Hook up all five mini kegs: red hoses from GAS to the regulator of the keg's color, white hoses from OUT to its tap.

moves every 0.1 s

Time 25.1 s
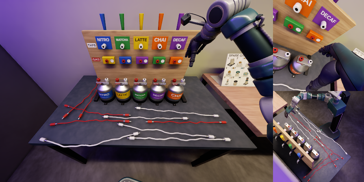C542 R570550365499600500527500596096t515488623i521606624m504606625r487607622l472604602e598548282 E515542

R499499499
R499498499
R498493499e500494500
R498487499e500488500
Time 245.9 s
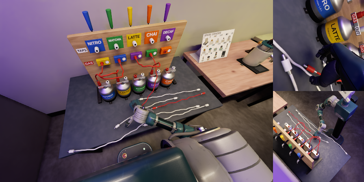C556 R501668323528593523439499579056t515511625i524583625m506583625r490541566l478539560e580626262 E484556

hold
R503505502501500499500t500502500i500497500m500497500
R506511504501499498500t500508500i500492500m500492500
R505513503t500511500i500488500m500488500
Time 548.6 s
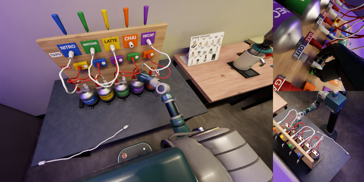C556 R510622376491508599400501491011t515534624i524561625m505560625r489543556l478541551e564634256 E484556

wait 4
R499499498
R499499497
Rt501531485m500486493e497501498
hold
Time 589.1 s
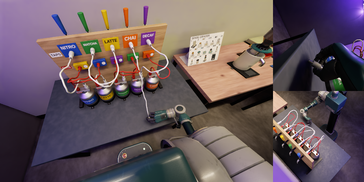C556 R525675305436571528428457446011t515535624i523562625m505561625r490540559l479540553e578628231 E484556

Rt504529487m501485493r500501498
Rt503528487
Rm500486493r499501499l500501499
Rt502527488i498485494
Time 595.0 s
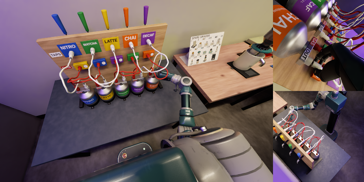C556 R543626385474504597403503474012t514534624i524561625m505561625r490543556l478542551e565632267 E484556

Rt500499500i500501500m500501500
R499498498500500501500t500499500i501502500m500502500
R500495498498500506500t499500500i500502500m500503500
R500492497496500511500t499499499i500503500m500503500
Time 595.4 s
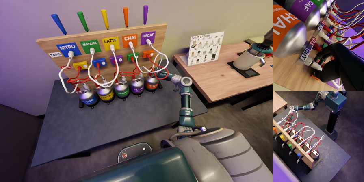C556 R543626385474504596403500474017t515531625i524562625m505562625r490543556l478542551e564632266 E484556

R499493497497500508500t499499499i500502500
Rt499499499i500501500
Rt499500499
hold
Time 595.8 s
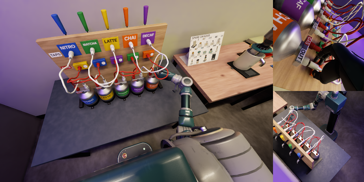C556 R543624384474505596404491474021t514528624i524565625m505564625r490543556l478542551e564632266 E484556

hold
Rt501498500i500498500m501498500r500498510l501497509
Rt501498501i500496500m501496500
Rt501498501
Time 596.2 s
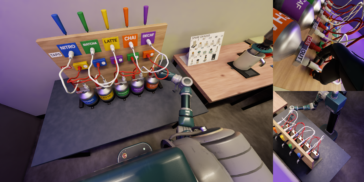C556 R543624384474505596404491474021t514526624i524562625m506562625r490540565l479539559e564632266 E484556

Ri500496500m500496500
Rt501501500i499500500m500501500
Rt501512498i499496499m500496499r500500499l500500499
Rt500503500i500498500m500498500r500499500l500500499
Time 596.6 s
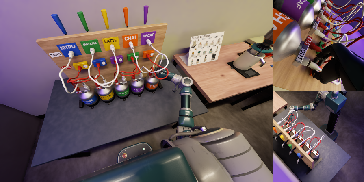C556 R543624384474505596404491474015t515529624i523559625m506559625r490541565l479539559e564632266 E484556

Rt500503500i500499500m500499500
Rt502517495i499493497m499494497r500500499l500500499
Rt504532487i497486494m499488493r500500497l501500497
Rt505538481i497482492m499484491
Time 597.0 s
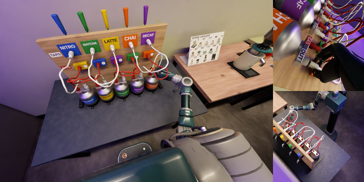C556 R543624384474505596404491474010t515532624i523559625m506556623r490540564l479539557e564632266 E484556

Rm499486493r500500497
Rt505537481i497480492m499485492r500500497l501501498
Rt505537482m500484492l501501498
Rt505535483i494481493m503485493r500500497l500500498
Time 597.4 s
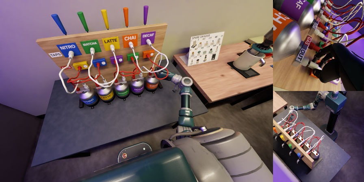C556 R543624384473505596404490474009t515532624i529557625m505555623r490540561l479540555e564632266 E484556

R500500499500500500500t504533485i492484494m502486494l500500498
Rt503529489i494485495m498487495r500501497l500500498
Rt502525491i498486495m498490496l500501498
Rt502521494i498488496m501492497r500501498
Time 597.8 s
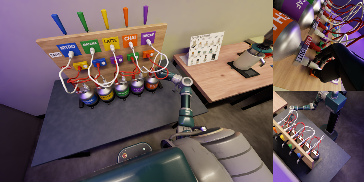C556 R543624384473505596404490474010t515531624i525558626m506555625r490541558l479540552e564632266 E484556

Rt501518494i497489496m501493497r500501499l500501499
Rt501515496i498491497m500495498r500501499l500501499
Rt501513497i498492498
R499499499t500509498i499496498m500499499r500500501l500500501
R498499499t500503499i499503499m500506500r500499504l500499503
Rt500498499i500508499m500510500r500499509l500499505
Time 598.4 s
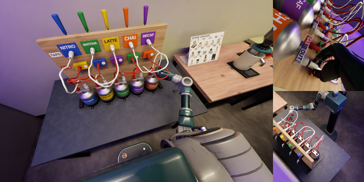C556 R543624384474505596404490474012t515530625i524559626m507556625r490541558l478541552e564632266 E484556

Rt500497499m500510500l500499504
R499499499
R500499500t500499500l500500502
hold
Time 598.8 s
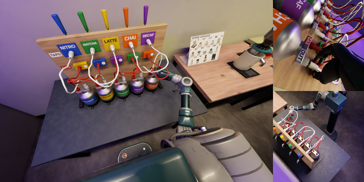C556 R543624384473505596404490474024t515527624i524566625m507566625r490540566l478540557e564632267 E484556

R500499499500500501500
Rt500501500l501500501
Rl501499502
hold
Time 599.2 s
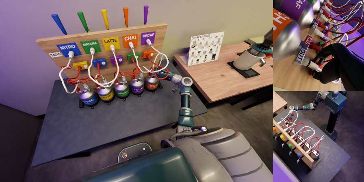C556 R543624384473505596404489474024t515527624i524566625m507566625r490540566l479539559e564632267 E484556

R500499500497500503500
R501498502494500505500
R501498501495500504500
hold
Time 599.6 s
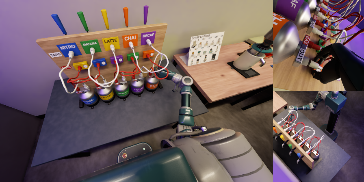C556 R544624385473510596405482475023t515528624i524566625m507566625r490540566l479539559e564632268 E484556

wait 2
Rt500503500i500497500m500498500
Rt500505500i500495500m500496500
hold
Rt500504500i500495500m500496500
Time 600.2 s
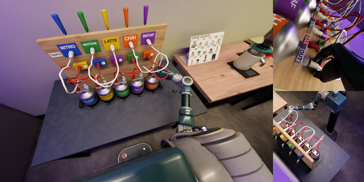C556 R544624385473510596405483475017t515531625i524562625m507563625r490540566l479539559e564632268 E484556

Rt500499500i500495500m500496500
Ri499500500m500496501
Rt501508498i499496499m500498499
Rt502524492i498490496m499493496r500500498l500500498
